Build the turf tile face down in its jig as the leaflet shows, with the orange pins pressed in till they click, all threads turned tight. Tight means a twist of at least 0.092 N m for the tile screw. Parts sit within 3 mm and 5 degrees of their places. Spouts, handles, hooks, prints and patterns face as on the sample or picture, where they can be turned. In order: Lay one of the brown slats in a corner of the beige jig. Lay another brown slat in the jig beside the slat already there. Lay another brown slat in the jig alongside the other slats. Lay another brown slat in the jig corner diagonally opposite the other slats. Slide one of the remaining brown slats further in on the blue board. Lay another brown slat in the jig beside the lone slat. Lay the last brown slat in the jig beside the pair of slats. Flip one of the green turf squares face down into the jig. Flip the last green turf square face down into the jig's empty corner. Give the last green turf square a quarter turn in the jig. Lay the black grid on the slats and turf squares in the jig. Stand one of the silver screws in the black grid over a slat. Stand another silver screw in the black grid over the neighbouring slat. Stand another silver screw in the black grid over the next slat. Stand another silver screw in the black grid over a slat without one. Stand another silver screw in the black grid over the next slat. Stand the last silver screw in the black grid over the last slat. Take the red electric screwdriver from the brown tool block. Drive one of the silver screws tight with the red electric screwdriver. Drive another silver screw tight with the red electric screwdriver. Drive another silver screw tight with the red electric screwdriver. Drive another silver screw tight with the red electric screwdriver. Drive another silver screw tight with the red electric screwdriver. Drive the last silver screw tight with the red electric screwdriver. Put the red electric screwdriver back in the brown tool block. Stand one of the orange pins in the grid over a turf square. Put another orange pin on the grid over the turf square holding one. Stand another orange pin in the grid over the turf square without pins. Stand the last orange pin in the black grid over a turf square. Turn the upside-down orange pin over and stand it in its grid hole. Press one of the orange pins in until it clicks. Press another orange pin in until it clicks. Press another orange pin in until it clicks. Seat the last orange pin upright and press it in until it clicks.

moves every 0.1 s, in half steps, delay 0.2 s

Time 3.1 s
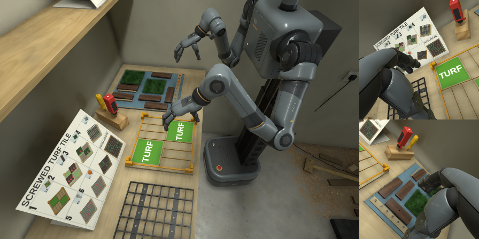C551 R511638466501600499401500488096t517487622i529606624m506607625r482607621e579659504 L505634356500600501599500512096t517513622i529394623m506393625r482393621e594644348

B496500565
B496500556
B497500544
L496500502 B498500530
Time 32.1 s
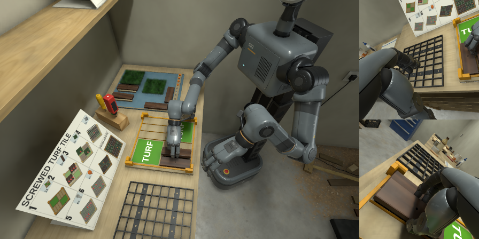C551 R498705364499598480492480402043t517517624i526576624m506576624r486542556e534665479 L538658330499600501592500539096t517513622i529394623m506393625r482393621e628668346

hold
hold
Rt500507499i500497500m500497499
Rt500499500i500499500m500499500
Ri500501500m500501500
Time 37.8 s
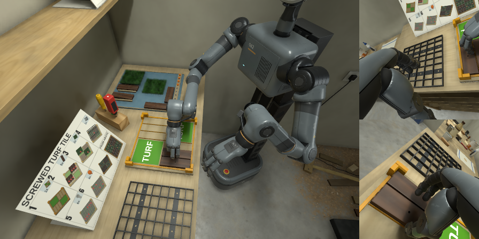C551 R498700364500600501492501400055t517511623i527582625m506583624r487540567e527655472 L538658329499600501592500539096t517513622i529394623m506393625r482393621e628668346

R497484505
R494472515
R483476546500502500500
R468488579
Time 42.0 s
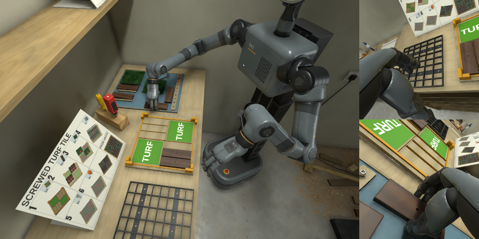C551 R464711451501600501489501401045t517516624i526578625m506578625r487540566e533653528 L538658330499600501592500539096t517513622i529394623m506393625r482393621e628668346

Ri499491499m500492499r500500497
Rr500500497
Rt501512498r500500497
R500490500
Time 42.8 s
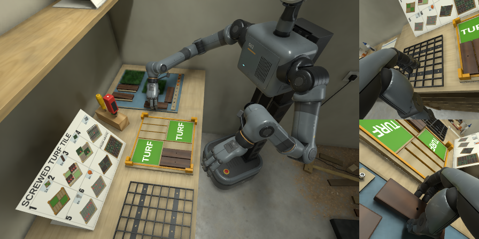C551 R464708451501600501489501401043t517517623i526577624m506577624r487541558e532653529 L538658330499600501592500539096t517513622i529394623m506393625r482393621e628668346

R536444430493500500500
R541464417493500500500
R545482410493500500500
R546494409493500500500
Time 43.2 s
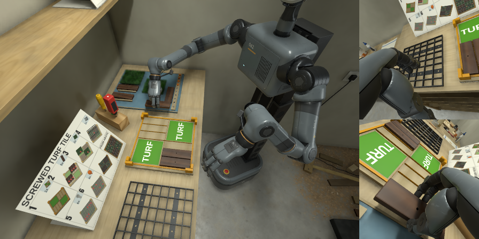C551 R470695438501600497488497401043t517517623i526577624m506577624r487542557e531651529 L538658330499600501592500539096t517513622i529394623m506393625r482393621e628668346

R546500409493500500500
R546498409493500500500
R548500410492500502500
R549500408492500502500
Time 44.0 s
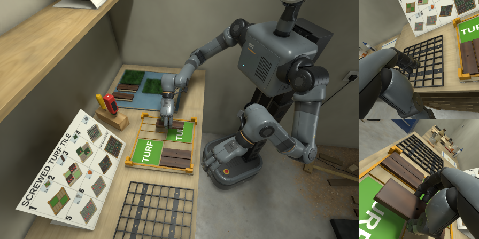C551 R490693398500599487489487402043t517517623i526577624m506577624r487542557e529660509 L538658330499600501592500539096t517513622i529394623m506393625r482393621e628668346

R541526422493500500500
R530534441495500501500
R514536471
R504526493
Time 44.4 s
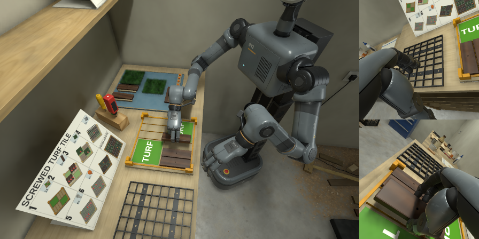C551 R499697379499598482489482402043t517517623i526577624m506577624r487542557e531664496 L538658329499600501592500539096t517513622i529394623m506393625r482393621e629668346

R502512501
hold
hold
hold
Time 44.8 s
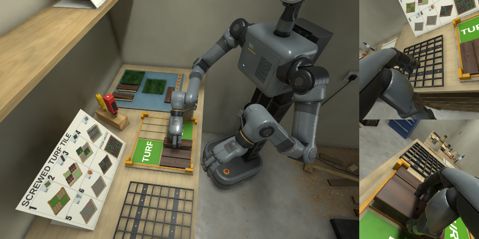C551 R500702377499598481489481402043t517517623i526577624m506577624r487542557e533665493 L538658330499600501592500539096t517513622i529394623m506393625r482393621e629668346

R500510500497500501500
R500518500
R500520500
R500516500
R502514501
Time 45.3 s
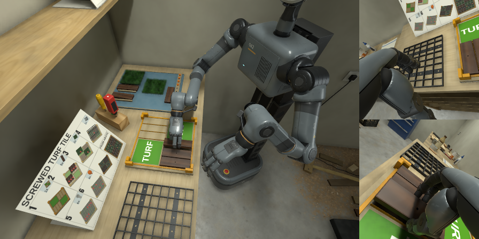C551 R500704377499598480489480403043t517517623i526577624m506577624r487542557e533666493 L538658329499600501592500539096t517513622i529394623m506393625r482393621e628668346

R502508501
R500504500
hold
hold
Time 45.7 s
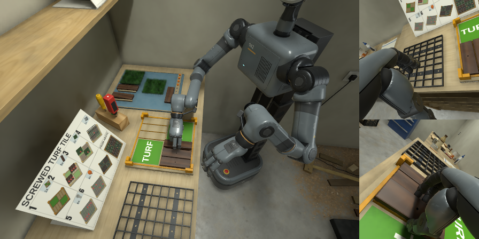C551 R500707377498598480489480403043t517517623i526577624m506577624r487542557e534667493 L538658329499600501592500539096t517513622i529394623m506393625r482393621e628668346

Rt501510499i500495500m500495499r500501500
Rt500503500i500498500m500498500
Rt500499500i500501500m500501500r500499500
Rt500499500i500501500m500501500r500499500
Rt500498500i500502500m500502500
Rt500498500i500502500m500503500
Rt500495500i500504500m500505500r500500502
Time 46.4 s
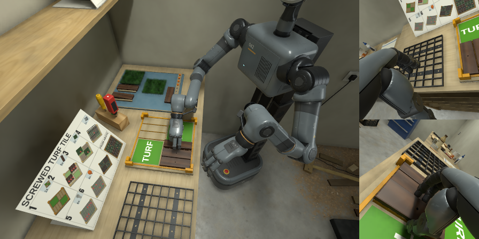C551 R500707377498598480489480403046t516516623i526578625m506578625r487542557e534667493 L538658329499600501592500539096t517513622i529394623m506393625r482393621e629668346

Rt500496500m500505500r500499505
Rm500502500r500500506
Rr500499506
Rr500499505
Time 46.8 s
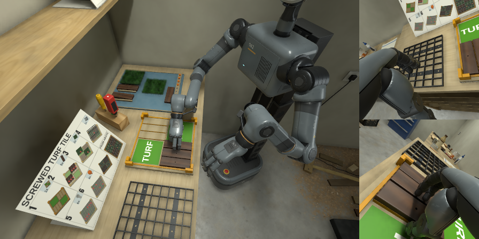C551 R500707377499598480489480403054t516511624i527582625m506583625r487541560e534667493 L538658329499600501592500539096t517513622i529394623m506393625r482393621e628668346

R500498500r500499504
hold
R500496500
hold
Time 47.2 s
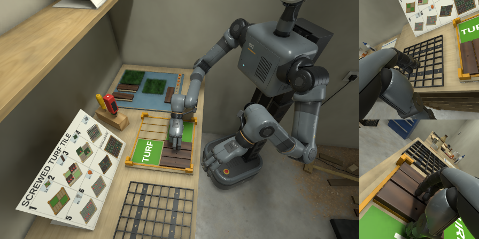C551 R500707377499598480489480403055t516511624i527582625m506583625r487540566e534667493 L538658329499600501592500539096t517513622i529394623m506393625r482393621e628668346

hold
R500498500
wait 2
R501484503
R500468507
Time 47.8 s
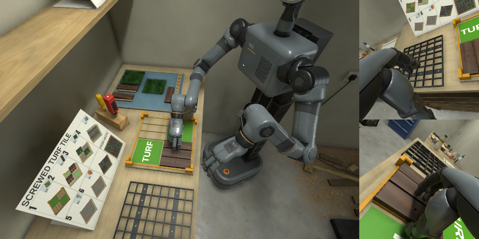C551 R500706377499598480489480403055t516511624i527582625m506583625r487540566e534667493 L538658329499600501592500539096t517513622i529394623m506393625r482393621e628668346

R493458528
R487454550
R488464553
R491480539
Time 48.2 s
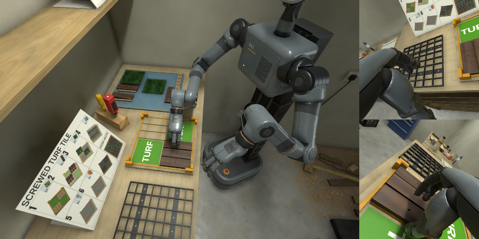C551 R499699381498598480489480403055t516511624i527582625m506583625r487540566e533666496 L538658329499600501592500539096t517513622i529394623m506393625r482393621e629668346

R496492519
hold
hold
hold
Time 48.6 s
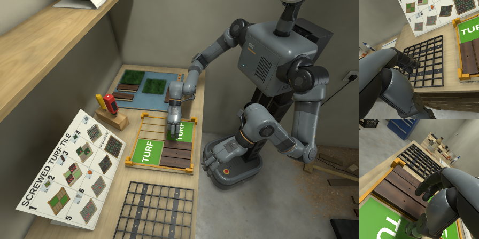C551 R498695388499598480489480403055t516511624i527582625m506583625r487540566e532664503 L538658330499600501592500539096t517513622i529394623m506393625r482393621e628668346

R499500502
Re520520489
Re540538475
R503502499e550542466
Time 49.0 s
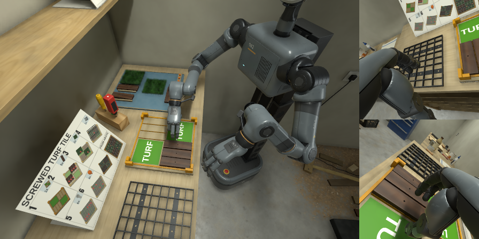C551 R498695388498598480489480403055t516511624i527582625m506583625r487540566e532664503 L538658330499600501592500539096t517513622i529394623m506393625r482393621e628668346

Re549538464
R502502501e546530464
R499502502500500500500e526516478
Re508506493
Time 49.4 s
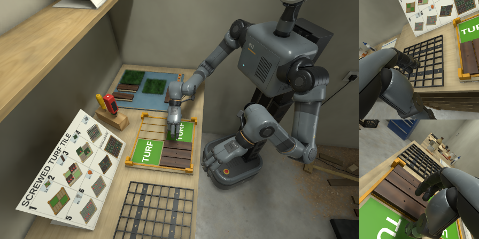C551 R498695388499598479489479403055t516511624i527582625m506583625r487540566e541672497 L538658329499600501592500539096t517513622i529394623m506393625r482393621e628668346

R500500500
hold
hold
R498500515500506500500i500501500
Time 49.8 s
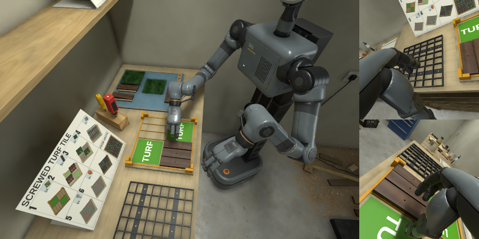C551 R498695388499598480489480403055t516511624i527582625m506583625r487540566e545675494 L538658330499600501592500539096t517513622i529394623m506393625r482393621e628668346

R494500531500516500500
R489500551501526498500
R485500565501532498500
R484500572501534498500
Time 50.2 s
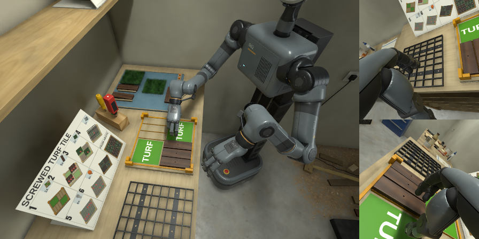C551 R497695392497598480481480404055t516511624i527583625m506583625r487540566e547676496 L538658329499600501592500539096t517513622i529394623m506393625r482393621e628668346

R484500572501536498500
R485500570503536499500
R482500571503536499500
R482500571503536499500
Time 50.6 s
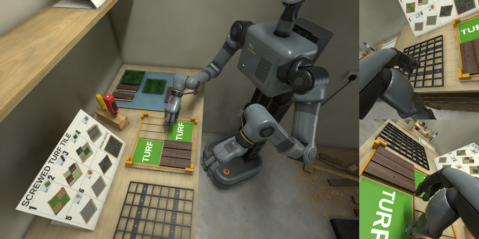C551 R493695408494598481456481412055t516511624i527583625m506583625r487540566e556679504 L538658330499600501592500539096t517513622i529394623m506393625r482393621e628668346

R484502572503536499500e548510514
R485502570501534498500
R485500570501534498500
R483500569503536499500
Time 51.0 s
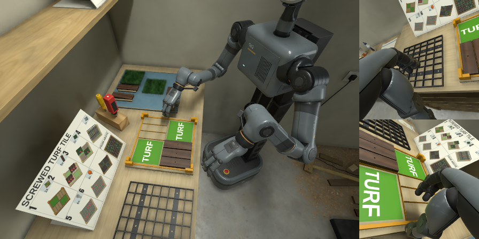C551 R489695423490598485434482427055t516511624i527583625m506583625r487540566e565681509 L538658330499600501592500539096t517513622i529394623m506393625r482393621e628668346

R482500571503536499500
R482500571501536498500
R485500570501536498500
R485500570503536499500
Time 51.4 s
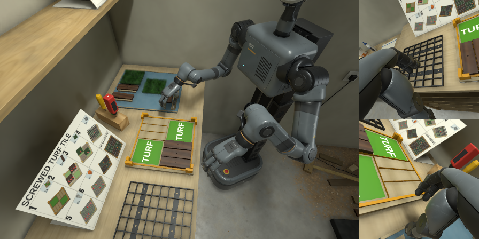C551 R486695437488599489419483444055t516511624i527583625m506583625r487540566e574682511 L538658329499600501592500539096t517513622i529394623m506393625r482393621e628668346

R482500571503536499500
R482500571501536498500
R482500571501536498500
R482500571503536499500
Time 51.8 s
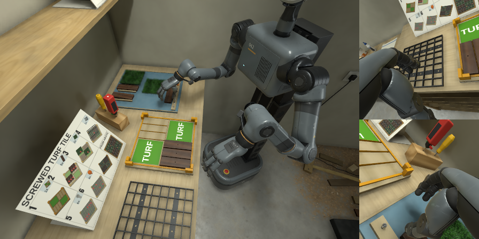C551 R481695454486599493405485471055t516511624i527583625m506583625r487540566e579683511 L538658330499600501592500539096t517513622i529394623m506393625r482393621e628668346

R483502569503534499500e501498505
R483504569503534499500e498498511
R485508565503534499500e496496514
R489520542501522498500e499496513
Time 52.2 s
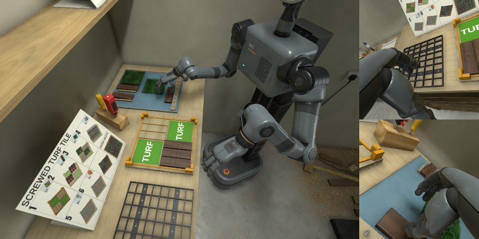C551 R478695470486599498401486497055t516511624i527583625m506583625r487540566e582683510 L538658329499600501592500539096t517513622i529394623m506393625r482393621e628668346

R493528519501510498500
R499520506
hold
hold
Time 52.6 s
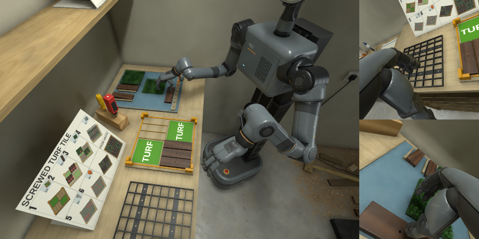C551 R476700478487599501401487511055t516511624i527583625m506583625r487540566e582683513 L538658330499600501592500539096t517513622i529394623m506393625r482393621e628668346

hold
R502512497
R503526495
R504530498501500503500
R503526499
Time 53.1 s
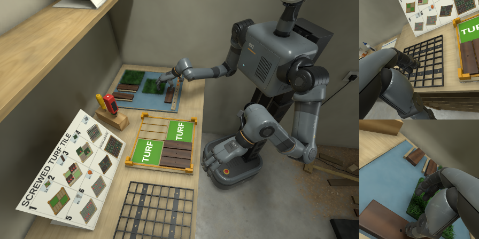C551 R476701478487599501401487511055t516511624i527583625m506583625r487540566e583683513 L538658330499600501592500539096t517513622i529394623m506393625r482393621e629668346

R498518496500500500500
R492510491
R488510484t502500500
R486508480
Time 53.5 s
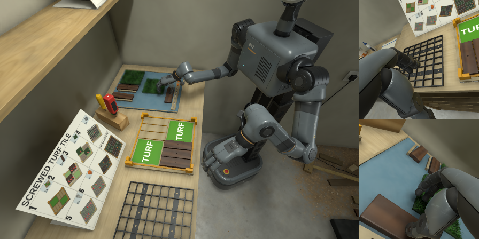C551 R476706477486599501402486511056t516511623i527583625m506583625r487540566e584683512 L538658329499600501592500539096t517513622i529394623m506393625r482393621e628668346

R484508479
R484508479t504502501
R486506480t505503501
R489502482500500500500
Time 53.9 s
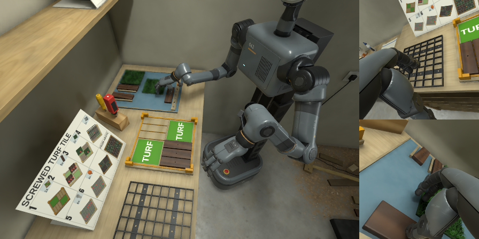C551 R474706474487599501401487510058t514509623i527583625m506583625r487540566e581683510 L538658330499600501592500538096t517513622i529394623m506393625r482393621e629668346

R507494488500500493500
R523488492497500485500t503503500
R530486496498500483500t500501500e491498508
R529492498497500485500t498499500e490496513
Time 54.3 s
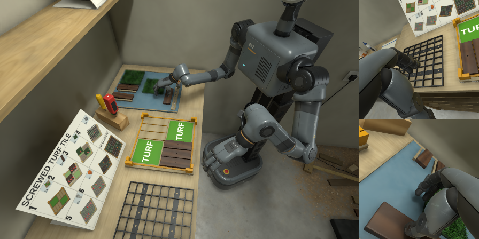C551 R473706470490599501401489510055t518511624i527583625m506583625r487540567e578683508 L538658330499600501592500539096t517513622i529394623m506393625r482393621e629668346

R518496501499500490500
hold
hold
hold
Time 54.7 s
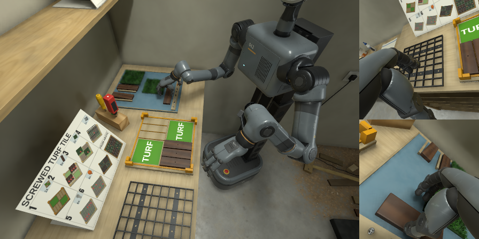C551 R479704470500600500401500510055t518511624i527583625m506583625r487540567e577683509 L538658330499600501592500539096t517513622i529394623m506393625r482393621e629668346

R507498508
R513494517
R517494519500502500500
R513494517
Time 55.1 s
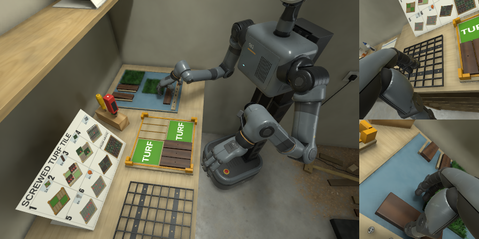C551 R479703470500600500401500510055t517511624i527583625m506583625r487540566e577683509 L538658329499600501592500539096t517513622i529394623m506393625r482393621e629668346

R508496509
hold
R500500500
hold
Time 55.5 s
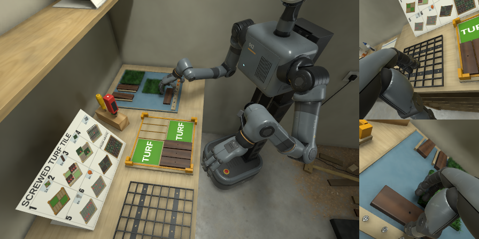C551 R482702474500600500401500511055t517511624i527583625m506583625r487540566e580683511 L538658330499600501592500539096t517513622i529394623m506393625r482393621e628668346

R502500501
R512506500500500496500
R523512497498500492500
R525518496499500490500
R523520497499500490500
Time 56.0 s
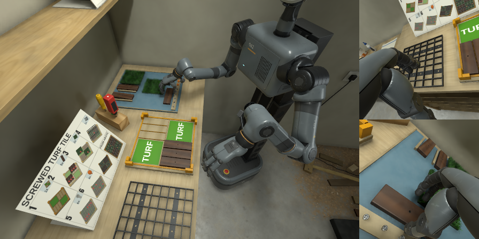C551 R483703474502600500401502511055t517511624i527583625m506583625r487540567e581683511 L538658330499600501592500539096t517513622i529394623m506393625r482393621e628668346

R515518497
R508514498
R510508499
R515508497
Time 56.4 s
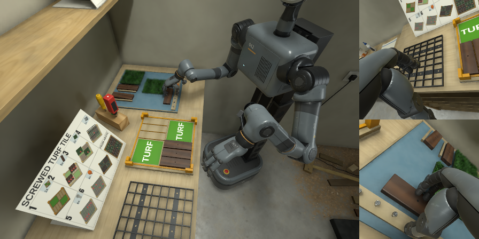C551 R487706473507600499401508511055t517511624i527583625m506583625r487540567e584683511 L538658329499600501592500539096t517513622i529394623m506393625r482393621e628668346

R517508498i500498500
R519508499
R519508499i500497500
R519508499i500496500m500499500
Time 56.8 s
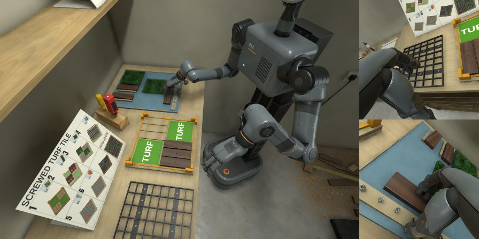C551 R490706473506600499401506511057t517511624i527585625m506584624r487540566e586683511 L538658329499600501592500539096t517513622i529394623m506393625r482393621e629668346

R519508499
R520508498
R520508498m500496500e508496514
R517506498i500501500m500493500e503496523
